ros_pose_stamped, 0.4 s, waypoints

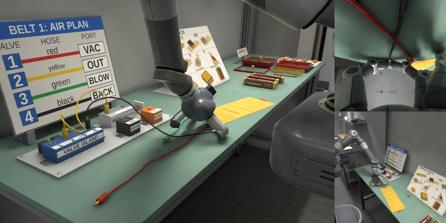R 462 -251 11, -24 -61 -75, 87 -49 12, 6, tips 0 -17 158, 30 118 162, 0 12 160, -30 108 170. Camera 14 598 406, 58 -75 -34, -79 -61 1
pose: {position: {x: 0.4617, y: -0.2514, z: 0.0106}, orientation: {x: 0.818, y: 0.454, z: -0.272, w: 0.225}}
gripper: {position: 0.0061}
thumb: {thumb_x: 0.0000, thumb_y: -0.0171, thumb_z: 0.1581}
index: {index_x: 0.0303, index_y: 0.1180, index_z: 0.1623}
middle: {middle_x: 0.0000, middle_y: 0.0124, middle_z: 0.1600}
ring: {ring_x: -0.0303, ring_y: 0.1081, ring_z: 0.1703}

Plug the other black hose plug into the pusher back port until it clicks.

pose: {position: {x: 0.4601, y: -0.2506, z: 0.0191}, orientation: {x: 0.817, y: 0.456, z: -0.275, w: 0.221}}
gripper: {position: 0.0000}
thumb: {thumb_x: 0.0000, thumb_y: 0.0039, thumb_z: 0.1440}
index: {index_x: 0.0303, index_y: 0.1107, index_z: 0.1678}
middle: {middle_x: 0.0000, middle_y: -0.0186, middle_z: 0.1361}
ring: {ring_x: -0.0303, ring_y: 0.1093, ring_z: 0.1696}
